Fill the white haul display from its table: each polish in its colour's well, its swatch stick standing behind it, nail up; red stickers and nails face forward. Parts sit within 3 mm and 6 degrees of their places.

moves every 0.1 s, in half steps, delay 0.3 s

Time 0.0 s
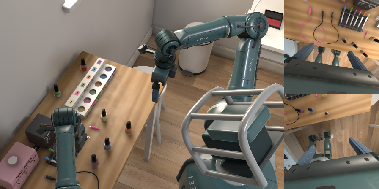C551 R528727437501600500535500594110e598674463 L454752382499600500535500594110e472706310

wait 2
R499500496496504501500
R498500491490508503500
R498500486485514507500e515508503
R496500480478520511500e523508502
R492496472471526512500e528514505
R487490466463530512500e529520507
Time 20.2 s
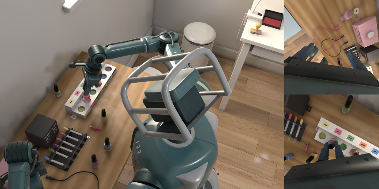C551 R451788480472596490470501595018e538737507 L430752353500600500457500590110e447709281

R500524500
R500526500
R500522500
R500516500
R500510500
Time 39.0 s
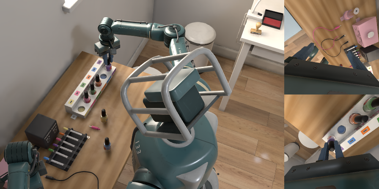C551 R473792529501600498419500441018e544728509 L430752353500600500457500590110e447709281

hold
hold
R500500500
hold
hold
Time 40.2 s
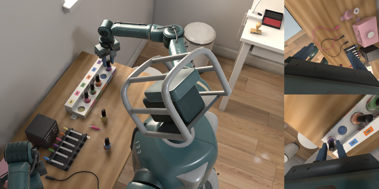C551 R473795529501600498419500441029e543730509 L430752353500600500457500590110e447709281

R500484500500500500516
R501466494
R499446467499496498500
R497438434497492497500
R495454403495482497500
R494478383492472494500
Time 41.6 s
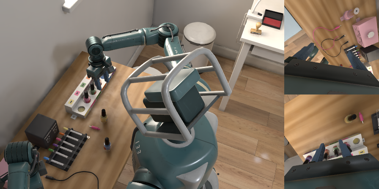C551 R471783482514599492450500413045e535727508 L430752353500600500457500590110e447709282

R494510375497462487500e406510453
R494508377497464487500e406508443
R494508390499472490500e412506438
R495510403499480493500
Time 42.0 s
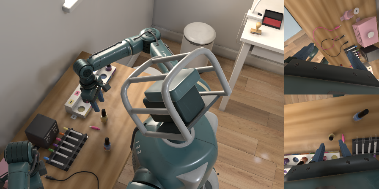C551 R469785455525597494477500403045e516730501 L430751353500600500457500590110e447709282

R494508424499488496500
R497506443499494498500
R499506464
R499506480
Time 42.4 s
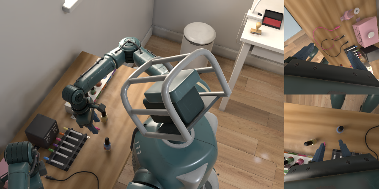C551 R468787431534594500499501400045e497732488 L430752353500600500457500590110e447710282

R499504490
R499502496
hold
R500500500
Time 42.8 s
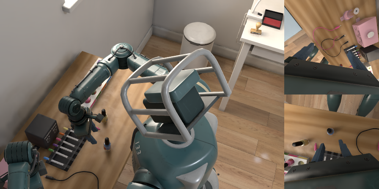C551 R467788422534594501502500400045e492733483 L430751353500600500457500590110e447709282

hold
hold
R511500501498498504500
R525502502499498511500
R541506505501500526500
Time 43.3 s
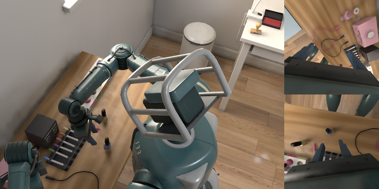C551 R467788422534594501502500400045e492734482 L430752353500600500457500590110e447709282

R549514506499502540500
R544528505499500543500
R529538504498500535490
R514534501498500520500
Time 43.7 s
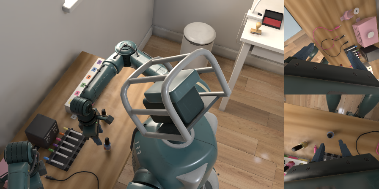C551 R474789422521598501502500400045e496733487 L430752353500600500457500590110e447709282

R506526501499500506484
R500516500
R500506500500500500472
R500502500
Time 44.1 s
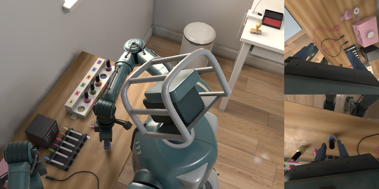C551 R479796423500600499502499400032e504736494 L430751353500600500457500590110e447709282

hold
hold
hold
hold
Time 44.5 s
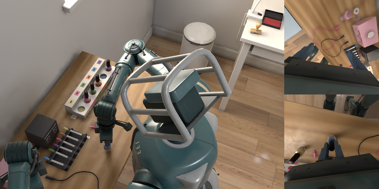C551 R479798423500600500502500400018e505737494 L430752353500600500457500590110e447709282

R500484500
R500460500500504500500e497470503
R500428500500522500500
R500406503500540500500
R500412513499554498500
R498430525499564498500
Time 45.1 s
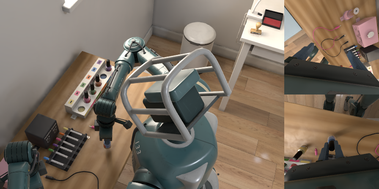C551 R479792423500600499499499400018e504735494 L430751354500600500457500590110e447709282

R495456541502570499500
R494474552502570499500
R492488556500568500500
R492496559500568500500
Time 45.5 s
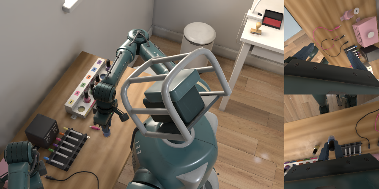C551 R479775427500600499458499409018e506726496 L430752353500600500457500590110e447709281

R492502559500570500500e549496524
R492502559500570500500e547496518
R492500559500568500500e544498515
R492500559500568500500e544498515
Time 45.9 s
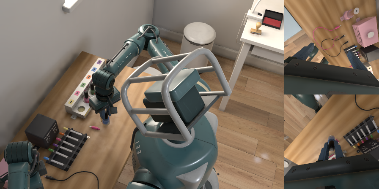C551 R477772439500600500418500442018e516724502 L430751353500600500457500590110e447709281

R492498559500568500500
R492500559500568500500
R492500559500568500500
R492500559500568500500
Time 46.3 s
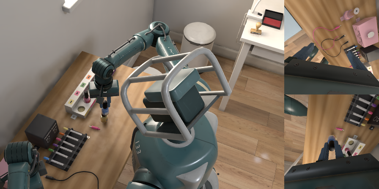C551 R476773452500600499400500491018e526724506 L430752353500600500457500590110e447709281

R493500560500570500500
R493500560500570500500
R492498559500568500500
R492498559500568500500
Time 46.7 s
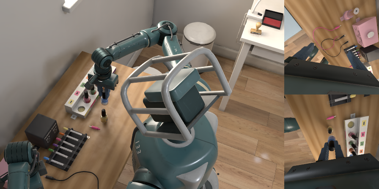C551 R474773465500600499409500541018e534724508 L430751353500600500457500590110e447709281

R492500559500568500500e518494503
R493500560500568500500
R493500560500568500500
R493500560500568500500
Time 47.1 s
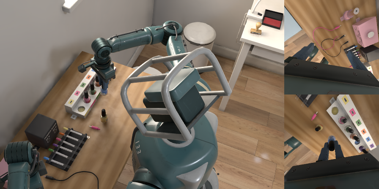C551 R472772478500600499442500581018e540725509 L430752353500600500457500590110e447709281

R492500559500568500500
R492500559500570500500
R493500560500570500500
R493500560500568500500
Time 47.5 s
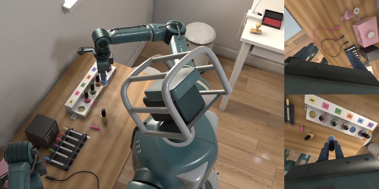C551 R471773491499600499489501599018e543724509 L430752353500600500457500590110e447708281

R493500560500568500500
R493502560500568500500e497494500 Le501500502
R493522563501566502500
R492540562501560502500
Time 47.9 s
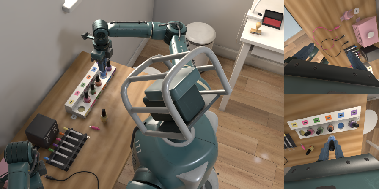C551 R469773504499600499540501592018e544724509 L430752353500600500457500590110e447708281

R496556539500542500500
R499560514500524500500
R501548502
R499532498
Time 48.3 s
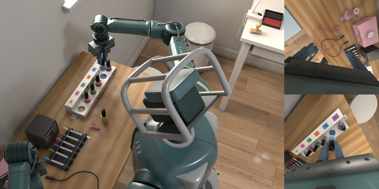C551 R467779517499600500577501563018e543725509 L430751353500600500457500590110e447708281

R499516498500500500500
R500506500
hold
hold
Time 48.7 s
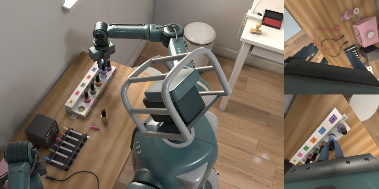C551 R467788517499600500581501558018e542728509 L430751353500600500457500590110e447708281

hold
R500506500502500499500
R498514501
R498520501500500497500
R500524500
R500522500
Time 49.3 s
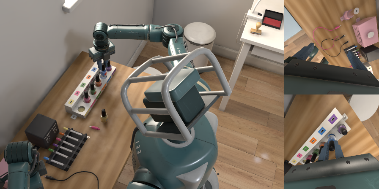C551 R468789517499600500581500558018e542728509 L430752353500600500457500590110e447708281

R500518500
hold
R500506500
hold
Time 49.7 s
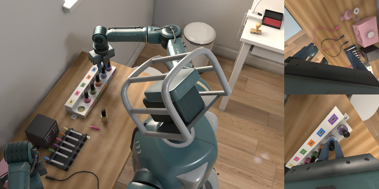C551 R467793518501600500581499558018e541730509 L430752353500600500457500590110e447708281

hold
R500502500500500500511
hold
hold
hold
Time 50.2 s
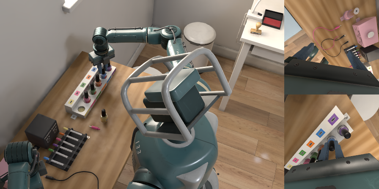C551 R467795518501600500581499558018e541730508 L430751353500600500457500590110e447708281

hold
hold
R500484500500500500516
R502464496
R508446472500492500500
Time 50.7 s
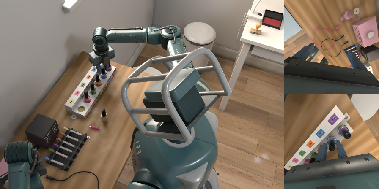C551 R467795518501600500581499558029e541730508 L430752353500600500457500590110e447708281

R516438445500482500500
R525456417500464500500e527480504
R531482396500446500500
R533500387500438500500
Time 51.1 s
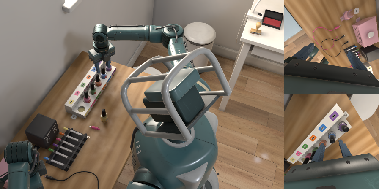C551 R468787513500600500579500561045e542728509 L430752353500600500457500590110e447708281

R533508387500436500500
R533514387499436498500
R533516387499438498500
R529516395497444500500
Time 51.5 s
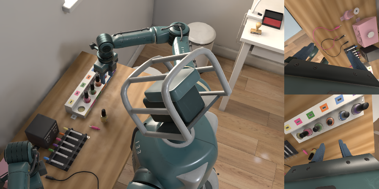C551 R475783491500600501550499587045e548726509 L430752353500600500457500590110e447708281

R525514409497452500500
R519512429499468498500
R515512449499484498500
R510510468e487496500
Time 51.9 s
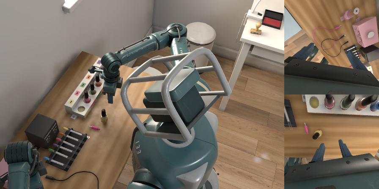C551 R482786468499600500508500600045e546728509 L430752353500600500457500590110e447708281

R506508482500498500500e493496501
R502504490
R499504496
hold
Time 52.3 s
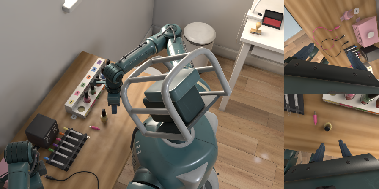C551 R485788459500600500497500600045e541728509 L430752353500600500457500590110e447708281

hold
hold
R484500500
R464502501497500500500
R448516500
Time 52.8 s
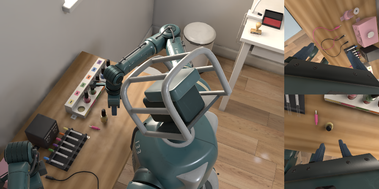C551 R485789458500600500496500600045e540729508 L430752353500600500457500590110e447708281

R445532499499500498490
R466538500
R487534500500500500482
R498522501
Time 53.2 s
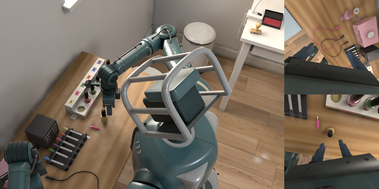C551 R478790458500600499496501600045e534730507 L430752353500600500457500590110e447708281

R500510500
R500502500
hold
R500500500500500500472
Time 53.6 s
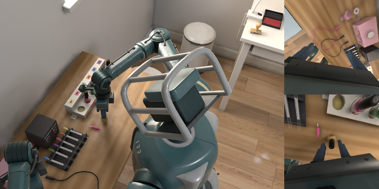C551 R473797458501600499496501600035e530733506 L430751353500600500457500590110e447708281

hold
R500500500
hold
hold
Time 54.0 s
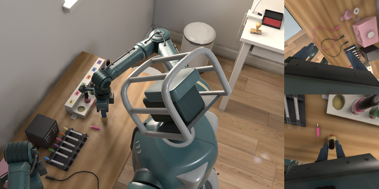C551 R473797458501600499496501600019e530733506 L430751353500600500457500590110e447708281

hold
R500484500500496500500
R498468501500488500500
R497460503500468500500
R493462504500448500500
R491470505500438500500e494484499
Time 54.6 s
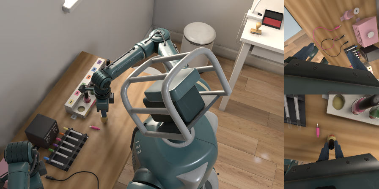C551 R473796458501600499495501600018e530732506 L430752353500600500457500590110e447708281

R488476505498434501500e493486498
R488480505500432500500e490488498
R487480506500430500500e490488498
R482482507500430500500
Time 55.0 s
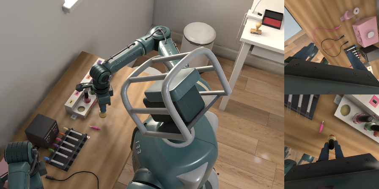C551 R472788459501600499462501593018e530729506 L430752353500600500457500590110e447708281

R481486508500432500500
R479490509500432500500
R478490508500432500500
R475492508500432500500
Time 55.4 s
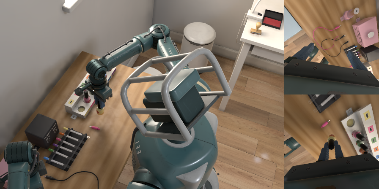C551 R469784460501600499421502562018e528727506 L430751353500600500457500590110e447708281

R476494509500430500500
R476496509500430500500e486492496
R476498509500432500500
R475500508500432500500
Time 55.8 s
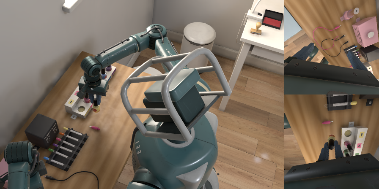C551 R464782462502600499401502516018e524727505 L430752353500600500457500590110e447708281

R477502506500430500500
R475500508501430502500
R476500509501432502500
R478502508502432499500
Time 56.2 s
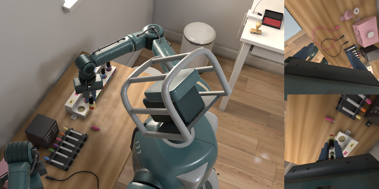C551 R459782464502600500406502465018e521726504 L430752353500600500457500590110e447708281

R478504508502432499500e484494493
R475506508500434500500
R475506508500436500500
R477512506500448500500
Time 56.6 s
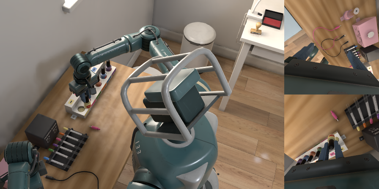C551 R454782465502600502436503424018e517726502 L430752353500600500457500590110e447708281

R477516506500460500500
R484520506500478500500
R491520505500492500500
R497514503
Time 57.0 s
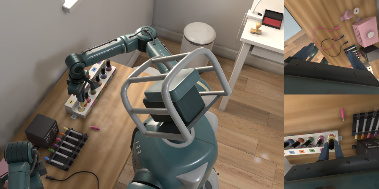C551 R449784467501600502476503403018e514726500 L430752353500600500457500590110e447708281

hold
R500502500
hold
hold
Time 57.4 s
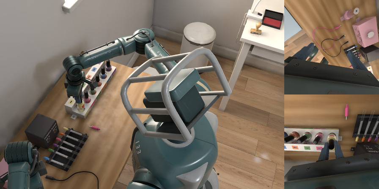C551 R446788468501600503486503401018e513728500 L430752353500600500457500590110e447708281

hold
R502506499499498498500
R502516496
R502524496499500498500
R502524499
